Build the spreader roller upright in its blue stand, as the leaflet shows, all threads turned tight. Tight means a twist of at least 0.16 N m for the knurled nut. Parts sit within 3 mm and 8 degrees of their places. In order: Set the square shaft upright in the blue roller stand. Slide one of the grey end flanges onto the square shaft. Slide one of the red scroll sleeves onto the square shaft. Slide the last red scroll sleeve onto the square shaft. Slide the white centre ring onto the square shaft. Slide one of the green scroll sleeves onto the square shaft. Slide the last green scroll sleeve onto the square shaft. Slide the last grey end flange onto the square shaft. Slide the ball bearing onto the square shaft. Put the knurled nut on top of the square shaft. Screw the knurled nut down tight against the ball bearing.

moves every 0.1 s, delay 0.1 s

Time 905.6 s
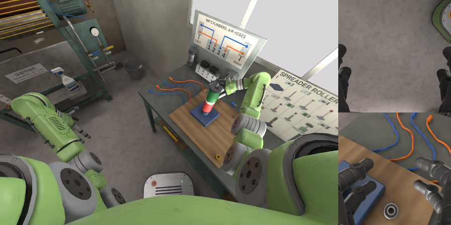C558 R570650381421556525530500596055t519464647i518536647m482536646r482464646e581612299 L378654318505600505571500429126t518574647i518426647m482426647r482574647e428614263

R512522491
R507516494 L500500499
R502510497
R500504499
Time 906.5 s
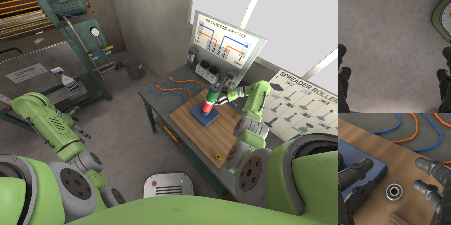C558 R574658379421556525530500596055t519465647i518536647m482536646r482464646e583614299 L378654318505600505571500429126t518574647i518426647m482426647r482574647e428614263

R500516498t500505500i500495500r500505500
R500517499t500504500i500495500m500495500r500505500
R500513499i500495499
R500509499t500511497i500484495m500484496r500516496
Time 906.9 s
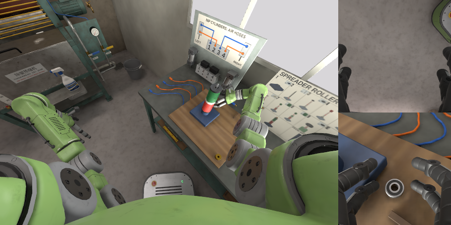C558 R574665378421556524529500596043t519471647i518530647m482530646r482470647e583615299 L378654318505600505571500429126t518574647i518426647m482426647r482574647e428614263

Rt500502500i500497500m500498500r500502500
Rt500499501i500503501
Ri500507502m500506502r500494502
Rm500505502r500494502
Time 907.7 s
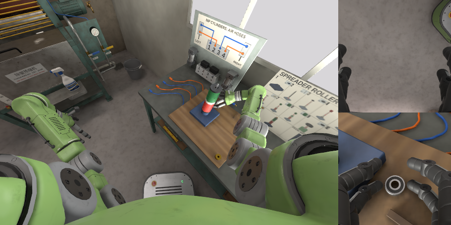C558 R574666379421556525530500596029t519478647i518523646m482525647r482475647e583615300 L378654318505600505571500429126t518574647i518426647m482426647r482574647e428614263

Ri500496500m500494500r500506500
Rt500501499i500499500m500498499r500503499
R499501499t500504499i500495499m500493498r500508498
Rt500508498i500490497m500488496r500514496
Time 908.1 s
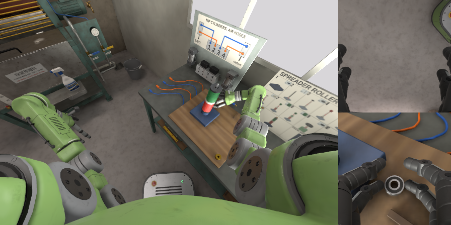C558 R574666379421556524530500596023t519481646i518520646m482522647r482476647e583615300 L378654318505600505571500429126t518574647i518426647m482426647r482574647e428614263

Rt500511496i500484494m500483494r500519493
Ri500488495
Rt500493502i500507503m500499501r500506500
Rr500506500
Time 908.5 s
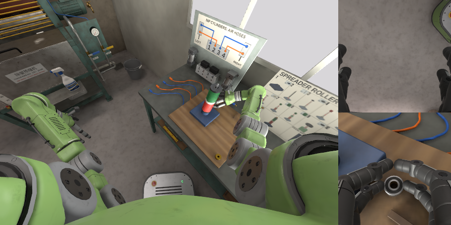C558 R574667379421556524530500596002t519490643i518508642m482519646r482477646e583615300 L378654318505600505571500429126t518574647i518426647m482426647r482574647e428614264

Rr500507500
Rr500508499
Rr500509498
Rm500497499r500509498
Rm500496499r500510498
R499500499r500511498
R499497499m500495499
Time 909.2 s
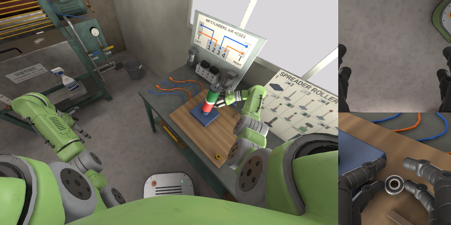C558 R574666379421556524530500596021t519481647i518518647m482521647r482478648e583615300 L378654318505600505571500429126t518574647i518426647m482426647r482574647e428614264

R499492499r500512497
R501481498500502500500m500492498
R502471496500503500500m500491497
R503461494501504500500m500490497
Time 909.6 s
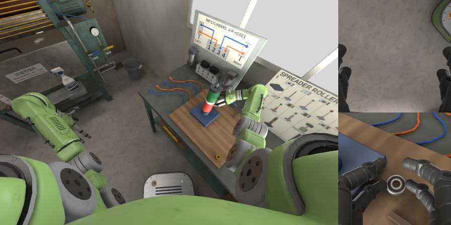C558 R574661378421556526531500595021t519481647i518518647m482523648r482481648e582615296 L378654318505600504571500429126t518574647i518426647m482426647r482574647e428614263

R504455492501506500500m500489496r500510496e496502487
R505451491500507501500
R505450491500507501500m500488496
R505450490500507501500m500487496
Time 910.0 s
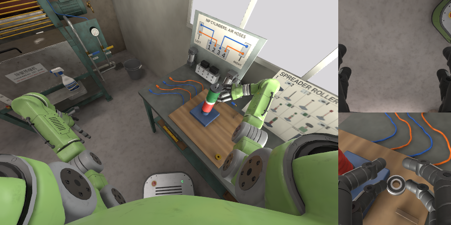C558 R576644376424556533539500592021t519481647i518518647m482523648r482481647e580616292 L378654318505600505571500429126t518574647i518426647m482426647r482574647e428614263

R503450490500507501500
R499450489500507501500m500486495
R495451488500507500500m500485495
R490451487500507500500m500484495r500511496
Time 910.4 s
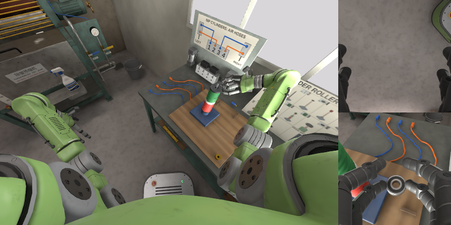C558 R577620371429556542551500586021t519481647i518519647m482522647r482480647e578610285 L378654318505600505571500429126t518574647i518426647m482426647r482574647e428614263

R486452486500507501500
R485456485500507501500m500484495
R483462485500506501500r500513496
R481472483500506500500m500484494e489499489
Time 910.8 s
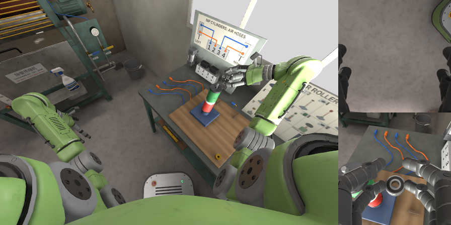C558 R571600366434556550561500580021t519481647i518519647m482521647r482479647e574606281 L378654318505600505571500429126t518574647i518426647m482426647r482574647e428614263

R479483481500506500500m500483494r500514495e486505485
R479494480500505501500e485509482
R480501482500503501500e485511483 Le500499501
R485503486500502500500m500482494r500515495e489510488 Le500498500
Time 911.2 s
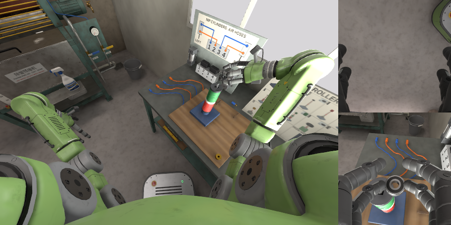C558 R563593358439556556567500574021t519481647i518519647m482521647r482479647e567608273 L378653318505600505571500429126t518574647i518426647m482426647r482574647e428613264

R491503491
R496502495
R499500498500500501500m500482494r500516495
Rm500481493
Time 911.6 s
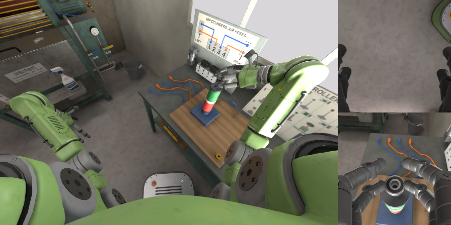C558 R559594355440556557568500573021t519481647i518519647m482520647r482479647e565610271 L378653318505600505571500429126t518574647i518426647m482426647r482574647e428612264

R501500499r500517494
hold
R501501499m500480493
R501502498r500518494
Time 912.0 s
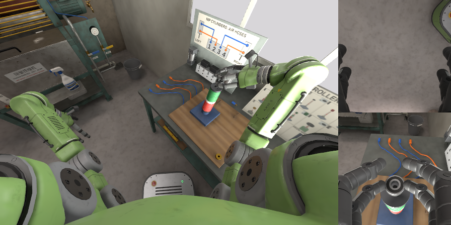C558 R559594355440556557569500573021t519481647i518519647m482520647r482479647e565610271 L378653318505600505571500429126t518574647i518426647m482426647r482574647e428612263

R501503498
R500504499m500480492r500519493
R500505499
R500505499m500479492
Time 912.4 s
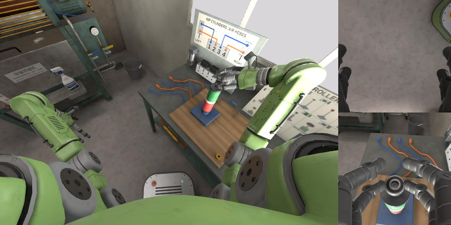C558 R559596355440556557569500573021t519481647i518519647m482520647r482479647e565611270 L378653318505600505571500429126t518574647i518426647m482426647r482574647e428612263

R501505499r500520493
R501504499
R500504499r500521493
R500504499m500478491
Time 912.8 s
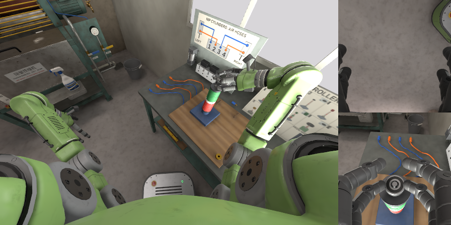C558 R559598355440556557569500573021t519481647i518519647m482520647r482479647e564612269 L378653318505600505571500429126t518574647i518426647m482426647r482574647e428612263

R500504499r500521492
R501504499r500522492
R501505498
R500505498m500477491
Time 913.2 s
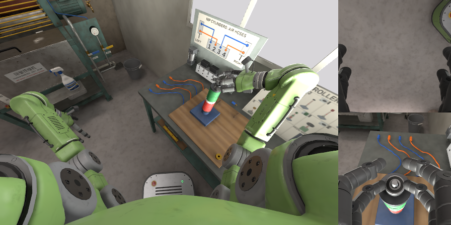C558 R559600355440556557569500573021t519481647i518519647m482520647r482479647e564613269 L378653318505600505571500429126t518574647i518426647m482426647r482574647e428612263

R500504499r500523491
R500503499m500477490
hold
Rm500476490
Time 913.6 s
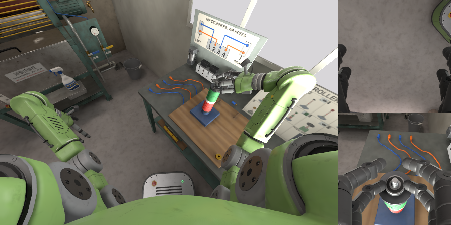C558 R559602355440556557569500573021t519481647i518519647m482520647r482480647e564614268 L378653318505600505571500429126t518574647i518426647m482426647r482574647e428612264

Rr500524491
hold
Rt500497500i500503500m500480492r500520493
Rt500493500i500504500m500504500r500496500
Rm500503500r500497500
Rt500493500i500504500m500503499r500497499
Rt500493500i500504500m500503499r500497499
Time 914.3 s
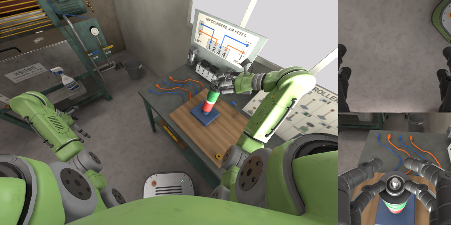C558 R559602355440556557569500573030t519476647i518522647m482522647r482478647e564614268 L378653318505600505571500429126t518574647i518426647m482426647r482574647e428612264

Ri500504500m500504500r500496500
Ri500504500m500506501r500494501
R501500499i500505500m500507501r500493501
Ri500505500m500507501r500493501
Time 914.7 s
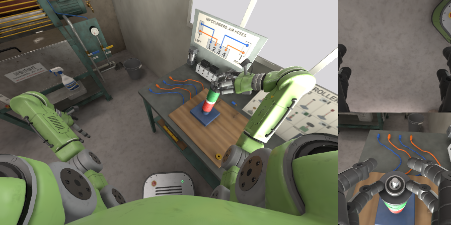C558 R559602355440556557569500573042t519469647i518527647m482526646r482474646e564614268 L378653318505600505571500429126t518574647i518426647m482426647r482574647e428612264

Rm500507501r500493501
Rm500507501r500493501
Rm500499500r500500501
hold
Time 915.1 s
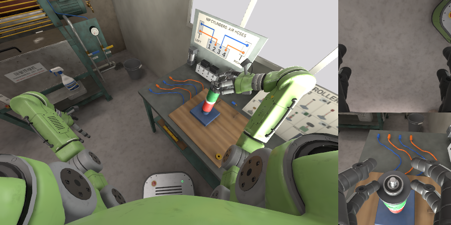C558 R559602355439556557569500573046t519469647i518531647m482533647r482468647e564614268 L378653318505600505571500429126t518574647i518426647m482426647r482574647e428612264

Rt500499500i500501500m500498499r500502500
R502500498t500494500i500507500m500506499r500494499
R504499496t500491500i500510500m500510500r500488499
R508497491r500486499
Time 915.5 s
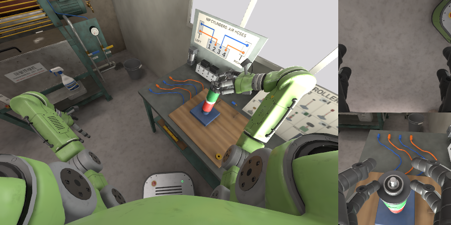C558 R559602354439556557569500573052t519466647i518534647m482534647r482467647e564614268 L378653318505600505571500429126t518574647i518426647m482426647r482574647e428612264

R512495487m500505500r500493500
R511494488500499500500r500499500
R506493491500497500500
R496493500500493499500
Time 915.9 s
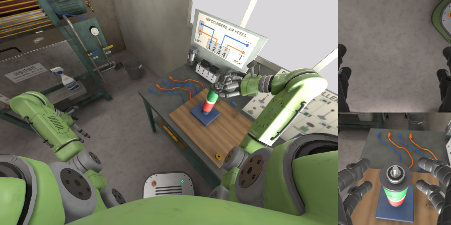C558 R563600350439556556568500573064t519460647i518540647m482540647r482458647e565612267 L378653318505600505571500429126t518574647i518426647m482426647r482574647e428612264

R483493510499490499500r500501500
R474493517499489500500
R471493519500489500500
R475494515500490500500
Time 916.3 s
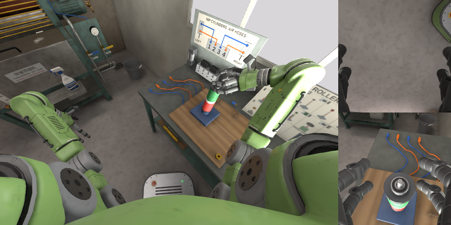C558 R555597355432557546556500583065t519460647i518541647m482541647r482459647e566607274 L378653318505600505571500429126t518574647i518426647m482426647r482574647e428612264

R483495510500493500500
R491497505501497500500
hold
hold
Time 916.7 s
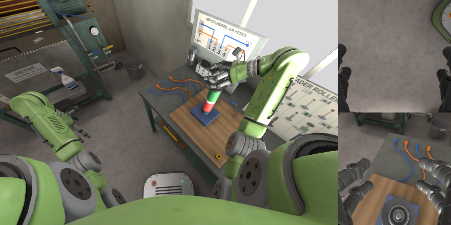C558 R548596359428557540549500587065t519460647i518541647m482541647r482459647e566605278 L378653318505600505571500429126t518574647i518426647m482426647r482574647e428612263

R501499499500500500500
hold
hold
R500498498e500501501 L500498499e500498500
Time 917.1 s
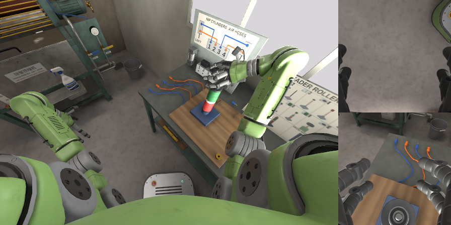C558 R549596359428557540549500587065t519460647i518541647m482541647r482459647e566605278 L378653318505600505571500429126t518574647i518426647m482426647r482574647e428612263

R500493498e500496501 L500493499e500494500
R500486499e501489502 L501486499e500489501
R500482499e501485502 L501482499e500486501
R501483499e500485501 L500483499e500485501
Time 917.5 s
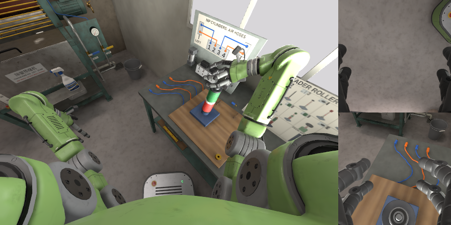C558 R548594359428557540549500587065t519460647i518541647m482541647r482459647e566604279 L378651318505600505571500429126t518574647i518426647m482426647r482574647e428611263

R501485499e501486501 L500485499e500485500
R500485499e500486500 L500485499e500486500
R500486499e500486500 L500486499e500487500
R500485498e500486500 L500485499e500486500
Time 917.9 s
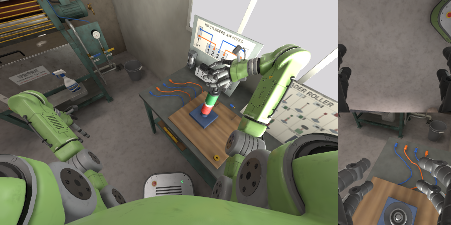C558 R548594359428557540549500587065t519460647i518541647m482541647r482459647e566605279 L378651318505600505571500429126t518574647i518426647m482426647r482574647e428611263

R501485498e500486500 L501486499e500486500
R501486499e500486500 L501486499e500486500
R500486499e500487501 L501486499e500486500
R500486499e500487501 L500485499e500487500
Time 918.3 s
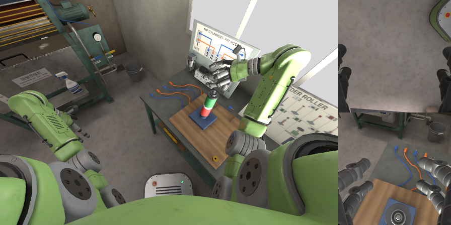C558 R549594359428557540549500587065t519460647i518541647m482541647r482459647e566604279 L378651318505600505571500429126t518574647i518426647m482426647r482574647e428611263

R501486499e500486501 L500485499e500487500
R501486499e500486500 L500486499e500486500
R500485499e500486500 L500486499e500486500
R500486498e500487500 L500486499e500487500
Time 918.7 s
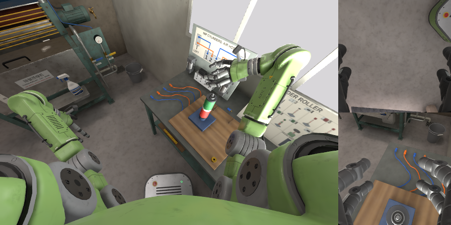C558 R549594359428557540549500587065t519460647i518541647m482541647r482459647e566605279 L378651318505600505571500429126t518574647i518426647m482426647r482574647e428611263

R500486498e500488500 L500486499e500487500
R500487499e500488501 L501487499e500488500
R501487499e500488501 L501487499e500488500
R501487499e500487501 L500486499e500488500
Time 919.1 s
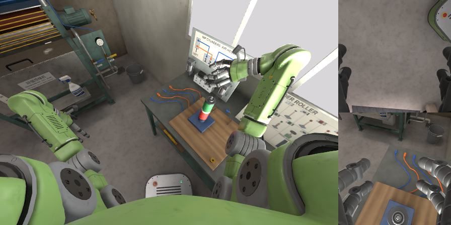C558 R548594359428557540549500587065t519460647i518541647m482541647r482459647e566605279 L378651318505600505571500429126t518574647i518426647m482426647r482574647e428611263

R500487499e500488500 L500487499e500488500
R500488499e500488500 L500488499e500488500
R500487498e500488500 L501488499e500488500
R501487498e500488500 L501487499e500488500
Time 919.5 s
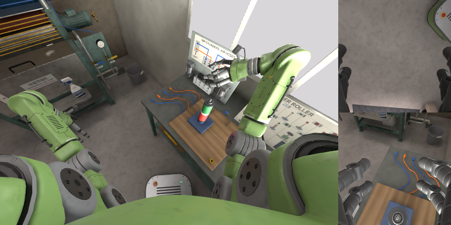C558 R548594359428557540549500587065t519460647i518541647m482541647r482459647e566604279 L378651318505600505571500429126t518574647i518426647m482426647r482574647e428611263

R501487499e500488501 L500487499e500488500
R500490499e500490500 L500490499e500490500
Re499494499 Le500494500
hold
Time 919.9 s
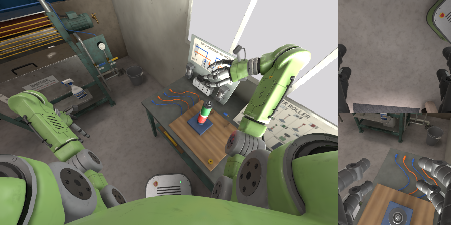C558 R548594359428557540549500587065t519460647i518541647m482541647r482459647e566605279 L378651318505600505571500429126t518574647i518426647m482426647r482574647e428611263

hold
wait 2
B500500499
B500500493
B501499484
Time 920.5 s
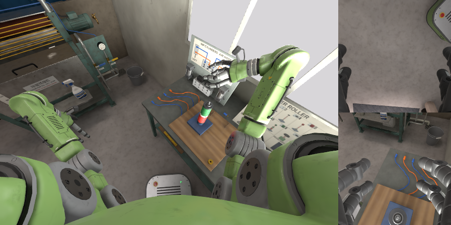C558 R548595359428557540549500587065t519460647i518541647m482541647r482459647e566605278 L378652318505600505571500429126t518574647i518426647m482426647r482574647e428611264

B502499473
B502499464
B502499455
B503498447
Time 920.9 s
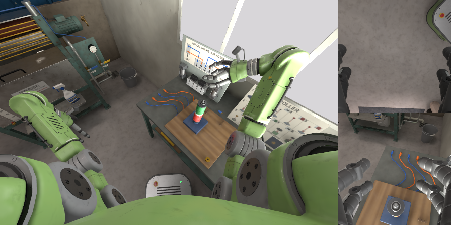C558 R548595359428557540549500587065t519460647i518541647m482541647r482459647e567605277 L378652318505600505571500429126t518574647i518426647m482426647r482574647e429611265

B504498439
B504498433
B504497428
B504497424
